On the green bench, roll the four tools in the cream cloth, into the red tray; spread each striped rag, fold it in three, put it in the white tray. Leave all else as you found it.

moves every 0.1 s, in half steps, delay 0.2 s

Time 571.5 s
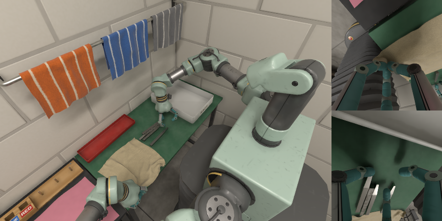C545 R497696421514597481558476422057t500464638i532518638m468518638e553611445 L469693318527593526423504564000t500509644i505497642m495497641e445611238

R500498496
R496498494
R495498491
R495496491
R493496491
R493496491
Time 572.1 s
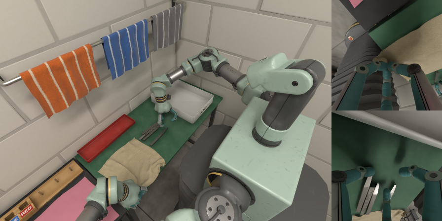C545 R496696419514597481558476422057t500464638i532518638m468518638e552612445 L469693318527593526423504564000t500509644i505497642m495497641e445611238

R493498491
R495498491
R495498491t500500501
R493498491
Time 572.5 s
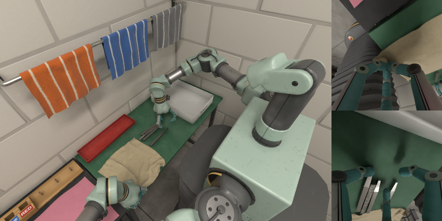C545 R495696418514597481558476422057t500464638i532518638m468518638e550612444 L469693318527593526423504564000t500509644i505497642m495497641e445611238

R493498491
R494498489
R496498490t500499500
R495498491
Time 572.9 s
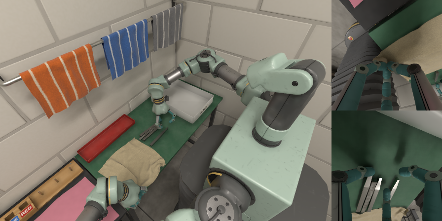C545 R493696416514597481558476422057t500464639i532518638m468518638e548612443 L469693318527593526423504564000t500509644i505497642m495497641e445611238

R495498491t500499499
R495498491t500500499
R496498494
hold
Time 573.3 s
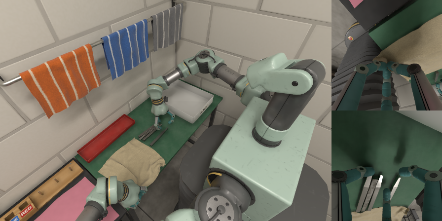C545 R492696415514597481558476422058t500463638i532518638m468518638e547612442 L469693318527593526423504564000t500509644i505497642m495497641e445611238

hold
R503496499
hold
Rt500498503i504502505m497502505
R504486502t500492509i508505509m492505509
R506476502
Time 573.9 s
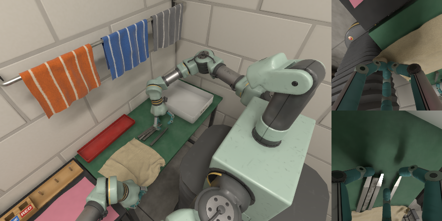C545 R491696414514597481558476422058t500463638i532518638m468518638e547612442 L469693318527593526423504564000t500509644i505497642m495497641e445611238

R505468504
R506466502500498500500t500497502
R501470498505494504500
R497478492508488508500t500499500
